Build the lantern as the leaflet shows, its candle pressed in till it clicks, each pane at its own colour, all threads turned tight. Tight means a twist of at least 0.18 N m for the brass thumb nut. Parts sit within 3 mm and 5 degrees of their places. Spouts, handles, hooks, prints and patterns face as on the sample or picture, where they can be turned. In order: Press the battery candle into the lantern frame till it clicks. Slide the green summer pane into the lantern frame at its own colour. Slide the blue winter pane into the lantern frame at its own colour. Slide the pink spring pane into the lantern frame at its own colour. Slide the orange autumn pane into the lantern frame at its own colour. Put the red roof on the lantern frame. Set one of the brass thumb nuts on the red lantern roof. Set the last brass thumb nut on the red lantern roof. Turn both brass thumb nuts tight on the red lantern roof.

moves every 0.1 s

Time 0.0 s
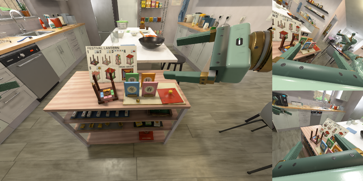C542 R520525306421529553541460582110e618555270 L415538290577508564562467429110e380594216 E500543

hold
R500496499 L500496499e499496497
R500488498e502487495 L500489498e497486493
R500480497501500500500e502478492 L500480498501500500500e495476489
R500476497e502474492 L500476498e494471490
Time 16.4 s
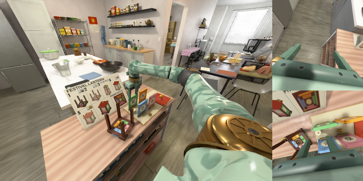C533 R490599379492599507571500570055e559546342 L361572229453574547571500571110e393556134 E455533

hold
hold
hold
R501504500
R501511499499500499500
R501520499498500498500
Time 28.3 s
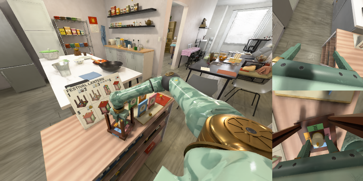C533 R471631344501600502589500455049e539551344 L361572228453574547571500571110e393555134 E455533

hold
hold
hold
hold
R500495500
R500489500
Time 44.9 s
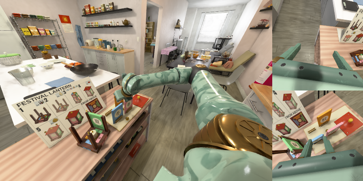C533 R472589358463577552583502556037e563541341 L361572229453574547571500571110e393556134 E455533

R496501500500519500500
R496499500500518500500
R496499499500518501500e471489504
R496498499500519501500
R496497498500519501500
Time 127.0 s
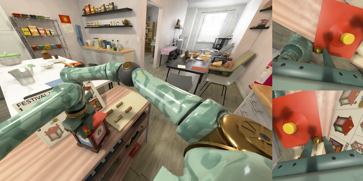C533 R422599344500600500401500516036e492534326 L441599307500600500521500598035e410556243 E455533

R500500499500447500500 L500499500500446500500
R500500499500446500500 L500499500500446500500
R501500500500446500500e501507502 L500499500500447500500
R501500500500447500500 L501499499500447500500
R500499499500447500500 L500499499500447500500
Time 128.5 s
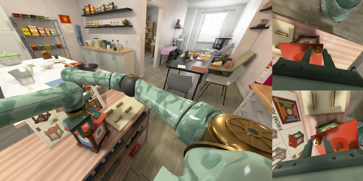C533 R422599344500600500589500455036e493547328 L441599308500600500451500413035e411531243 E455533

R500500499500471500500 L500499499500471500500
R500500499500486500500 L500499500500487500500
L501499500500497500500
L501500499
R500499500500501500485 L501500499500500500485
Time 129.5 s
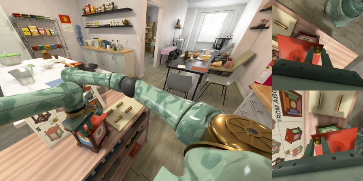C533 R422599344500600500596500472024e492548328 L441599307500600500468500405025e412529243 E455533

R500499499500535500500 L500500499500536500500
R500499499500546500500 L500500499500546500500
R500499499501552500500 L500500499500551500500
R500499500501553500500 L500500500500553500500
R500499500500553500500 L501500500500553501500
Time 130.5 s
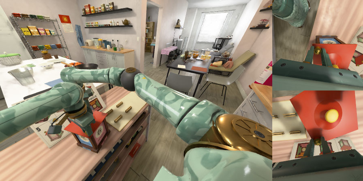C533 R422599343500600500454500411024e493540328 L441599307500600500413500550025e408545243 E455533

R500498501500553500500 L501500499500554500500
R500498501501553500500e497488497 L501500499500554500500
R500498501501554500500 L502500499500554501500e504519501
R500498501501554500500 L502501498500554500500
R500498501501554500500 L502501498500553500500
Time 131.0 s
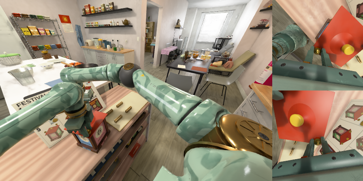C533 R422599343500600499400500499024e492535327 L441599308500600500503500600025e410554243 E455533

R500498501501553500500 L502501498500553500500
R500498502501549500500 L502501498500550500500
R500498502500542500500 L502501498499543500500
R500497502500530500500 L502501498499529500500
R500497501501514500500 L502501498499514500500
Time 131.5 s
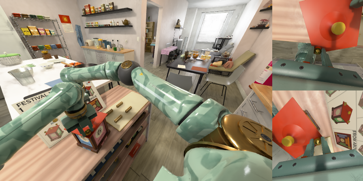C533 R422599343500600499423500564024e491533326 L441599308500600501567500574025e412560244 E455533

hold
hold
R500497501501500500512 L502501498499499500510
hold
hold
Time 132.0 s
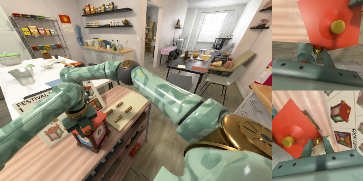C533 R422599343500600500426500567036e491532326 L441599308500600500570500572035e412560244 E455533

R501500500500499500500 L501499499500500500500
R501500500500497500500 L501499499500498500500
R501500500500486500500e498500500 L500499499500486500500
R500499499500472500500 L500500500500471500500
R500499499500458500500 L500499500500458500500e497492499
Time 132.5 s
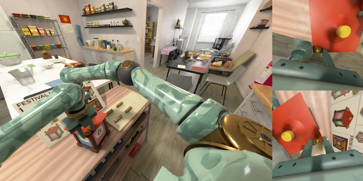C533 R422599344500600500413500550036e491533326 L441600307500600500554500584035e411558244 E455533

R501500500500450500500 L501499500500451500500
R501500500500448500500 L501499500500448500500
R501500499500447500500 L500499500500447500500
R501500499500447500500 L500499499500446500500
R500500500500447500500e500507501 L500499499500446500500
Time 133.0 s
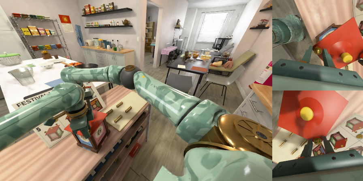C533 R422599344500600500414500450036e492538327 L441599307500600500453500588035e409551243 E455533

R500500500501446500500 L500499500500447500500
R500499499501446500500 L500499500500447500500
R501499499500447500500 L501499500501447500500
R501500499500447500500 L501499499501447500500
R500500500500447500500 L500499499500447499500
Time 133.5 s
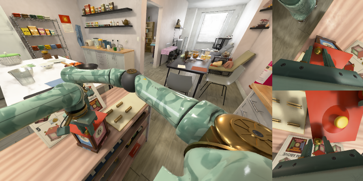C533 R422599344500600500485500401036e493542328 L441599307500600500402499520035e408542243 E455533

R500500499500447500500e499505499 L500499500500446499500
R500500499500447500500 L500499500500446500500e503487501
R501499499501446500500 L501499499500447500500
R501500499500446500500 L501500500500447500500
R500499500500448500500 L500499500500448500500
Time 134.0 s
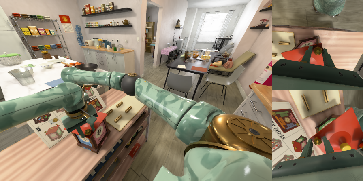C533 R422599344500600500574500433036e493546328 L441600307500600500429500429035e410534243 E455533

R500500500500455500500 L500499500501454500500
R501499499501463500500 L500499499501463500500
R501500499500478500500 L500499499500479499500
hold
hold
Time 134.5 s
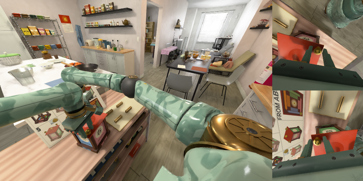C533 R422599344500600500598500481036e492548328 L441599307500600500476500403035e411530243 E455533

R500499499501501500485 L501499500500501500486
hold
R500499500500500500500
hold
R501499500500502500500 L500500499500502501495
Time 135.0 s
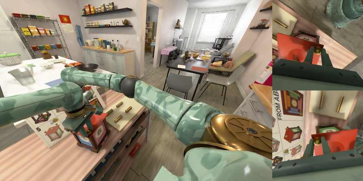C533 R422599344500600500598500480025e492548328 L441599308500600500475500403025e411530243 E455533

R501499500500514500495 L500500499500514501500
R501499500500529500500 L501500499500528500500
R500499500500542500500e501491500 L501500499500541500500
R500499500500549500500 L501500499500549500500
R500499500500553500500 L501500499500553500500
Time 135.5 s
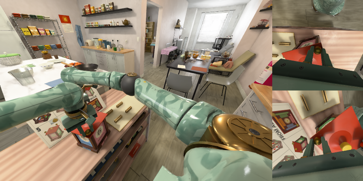C533 R422599344500600500565500424025e492546328 L441600308500600500421500438025e410535243 E455533

R500499500500554500500 L501500499500554500500
R500499500501554500500 L501500499500554500500
R500499500501554500500 L501500499500554500500
R500498500500554500500e500489499 L501500499500554500500
R500498500500553500500 L501500499500553500500
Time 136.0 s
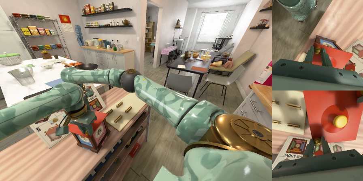C533 R422599343500600499473500404025e492542328 L441599308500600500405500532025e408544243 E455533

R500498500501553500500 L501500499500553501500
R500498500501554500500 L501500499500554501500
R500498500501554500500 L501501498500554500500
R500498500501554500500 L501501498500554500500
R500498501501554500500e498488497 L501501498500554500500
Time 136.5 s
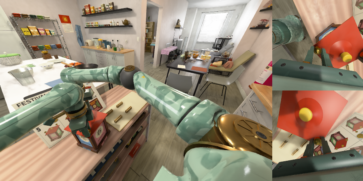C533 R422599343500600500408500460025e492538327 L441599308500600500465500594025e409551243 E455533

R500498501500554500500 L501501499500554500500
R500498501500553500500 L501501498500554500500
R500498501501552500500 L501501498500552500500e506517502
R499498501501546500500 L502501498500546500500
R499498501501537500500 L502501498500537500500
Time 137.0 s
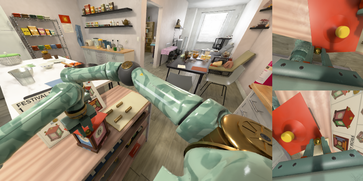C533 R422600343500600500417500556025e491533326 L441599308500600500560500580025e411559243 E455533

R499498501501522500500 L502501498500522500500
hold
hold
hold
R499498501500500500510 L502501498499500499510
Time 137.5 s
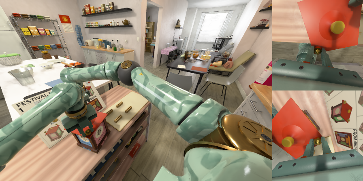C533 R422600343500600500425500566025e491533326 L441599308499600501570500572025e412561243 E455533

hold
R500498500
L500499500
R501499500501492500500 L500499500500492501500
R500499500501478500500 L500499500500479501500
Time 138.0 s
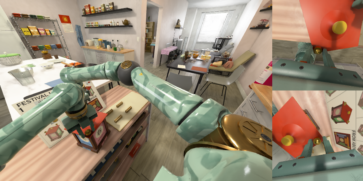C533 R422599344500600500420500560035e491533326 L441600307500600500564500577035e412560244 E455533

R500500499500465500500 L500499500500465500500
R501500499500455500500e503505503 L501499499501454500500
R501500499500449500500 L501499499500448500500
R501499499500446500500 L500499499500446500500e497488500
R501500500500446500500 L499499500500447500500
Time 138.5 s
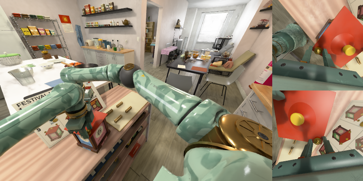C533 R422599344500600500403500477035e492536327 L441600307500600500481500598035e410554243 E455533

R500500500500447500500 L500500500500447500500
R500500500500447500500 L500499500500446500500
R500500499500447500500 L501499500500447500500
R501499499500447500500e500506501 L501499500501447500500
R501499499501447500500 L501499499501447500500
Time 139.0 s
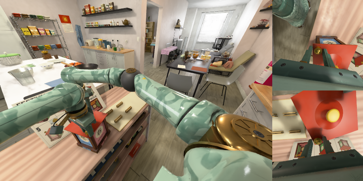C533 R422599344500600500465500406035e493541328 L441600308499600500408499539035e409545243 E455533

R501500499501446500500 L500499499500447499500
R500500499500446499500 L500499500500447499500
R500500500500447500500 L500499500500446500500
R500500500500447500500e500505499 L500499500500446500500
R501499500500446500500 L501499500500447500500
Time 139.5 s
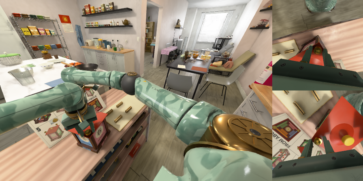C533 R422599344500600500559500419035e493545328 L441600308500600500417500444035e409537243 E455533

R501499499500446500500 L501499499501447500500
R500500499500451500500 L500499499501451500500
R500500500500458500500 L500499500500458499500
R500500499500471500500 L500499500500471499500
R501499499501487500500 L501499499500486500500
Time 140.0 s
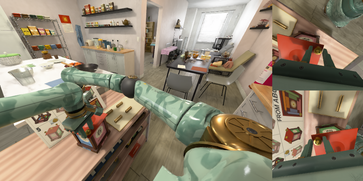C533 R422599344500600500597500477035e492548327 L441600308500600500473500404035e411530243 E455533

R500499499
R500499500500500500500
R500499500500500500486 L500500500500501500486
hold
hold
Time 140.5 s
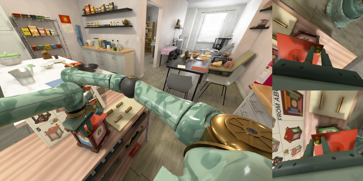C533 R422599344500600500598500480025e492548327 L441600307500600500476500403023e412529244 E455533

hold
R500500499500508500495 L500499500500508500500
R500500499500521500500 L500499500500521500496
R500500499500535501500 L500500499500535500500
R500500499500546501500e502491503 L500500499500546500500
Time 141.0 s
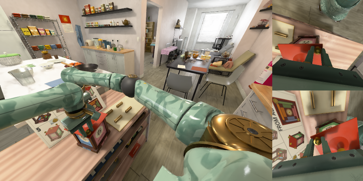C533 R422599344500600500584500445025e492547328 L441600307500600500442500419023e410532243 E455533

R500499500500551500500 L501500499500552500500
R500499500500553500500 L501500499500553500500
R500499500500553500500 L501500499500553500500
R500499500500554500500 L501500499500554500500
R500499500500554500500 L501500499500554500500
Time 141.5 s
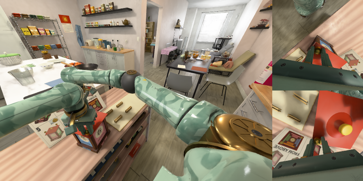C533 R422599343500600500502500400025e493543328 L441599307500600500400500503023e408540243 E455533

R500499500500554500500 L501500499500553500500
R500499500501553500500e499491499 L501500499499553500500
R499499500501553500500 L501500499499554500500
R499499501501554500500 L501500499500554500500
R499499501501554500500 L502500499500553500500
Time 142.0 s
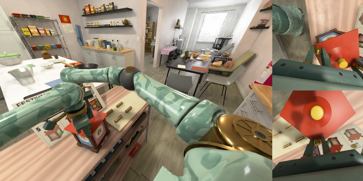C533 R422599343500600500418500443025e492539327 L441599308500600500447500585023e408549243 E455533

R500499501501553500500e499488497 L502500499500554500500
R500499501501553501500 L502501498500554500500
R500498501501554500500 L502501498500554500500e504518500
R500498501501554500500 L502501498500554500500
R500498501501549500500 L502501498500549500500
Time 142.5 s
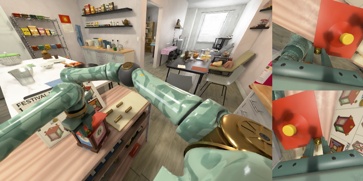C533 R422599343500600499407500537025e492534326 L441599308500600500541500591023e411557243 E455533

R500498501501542500500 L502501498500542500500
R500498501501529500500 L502501498500529500500
R500498501501514500500 L502501498500514500500
hold
hold
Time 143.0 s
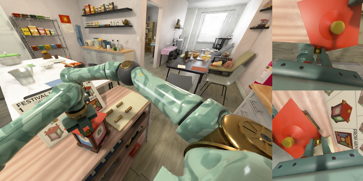C533 R422600343500600500426500567025e491533326 L441599308500600501570500572023e412560243 E455533

R500498501501499500511 L502501498499500500512
hold
L501500499500499500500
hold
R500499499500497500500 L500499499500497500500
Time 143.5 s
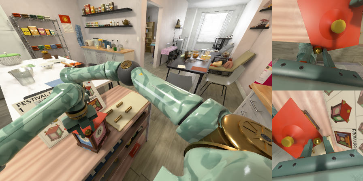C533 R422599344500600500425500566036e491533325 L441600307500600500569500572035e412560244 E455533

R500499499500486500500 L500499499500486500500
R501500500500472500500 L500499500500472500500e498496499
R501500500500459500500 L501500500500459500500
R501500499500451500500e501507503 L501499500500451500500
R500500499500447500500 L500499499500447500500
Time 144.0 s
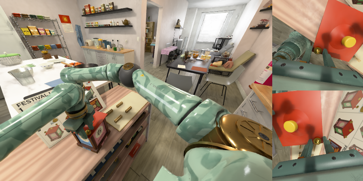C533 R422599343500600500400500506036e492535326 L441600307500600500511500599035e410556243 E455533

R500500499500446500500 L500499499500446500500
R501500500500446500500 L500499500500446500500
R501499500500447500500e500504501 L500499500500447500500
R501500500500447500500 L500499500500447500500
R500499499500447500500 L500499499500447500500
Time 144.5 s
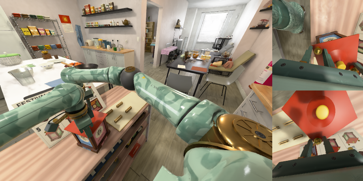C533 R422599344500600500440500420036e492539328 L441600308500600500423500564035e409548243 E455533

R501500499500447500500 L501499500500447500500
R500500499500447500500 L501499500501447500500
R500500500501447500500 L500499500501447500500
R500499499501446500500 L500499499500447499500
R501500499500446500500 L500499499500446499500
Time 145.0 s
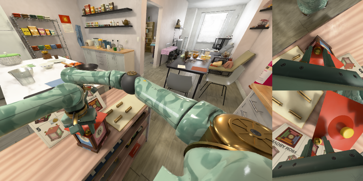C533 R422599344500600500534500406036e493544328 L441600308500600500404500471035e409539243 E455533

R501500500500447500500 L501499500500447500500
R501500500500447500500e500504500 L501499500500447500500
R500499499500448500500 L500499500500448500500
R500499499500454500500 L500499499500454500500
R500500499500463500500 L500499499501463500500
